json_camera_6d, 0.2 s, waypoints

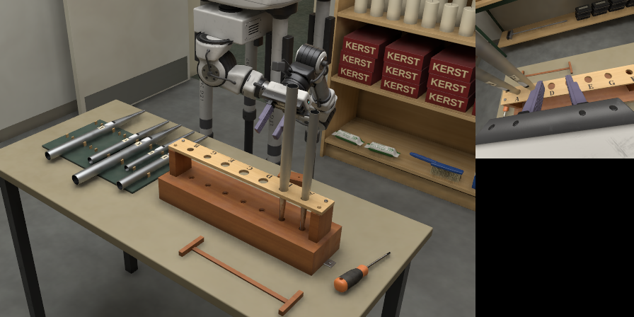R 74 -68 1416, -50 82 -27, -80 -32 51, 42. Base. Camera 933, 1 -86 -51
{"arm": {"position": [0.074, -0.068, 1.416], "rotation": [-0.337, -0.468, -0.817, -0.798, -0.319, 0.512], "gripper": 0.042}, "base": [0.000, 0.000, 0.000]}

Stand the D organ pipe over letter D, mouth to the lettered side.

{"arm": {"position": [-0.038, -0.089, 1.472], "rotation": [-0.449, -0.258, -0.855, -0.794, -0.324, 0.515], "gripper": 0.042}, "base": [0.000, 0.000, 0.000]}
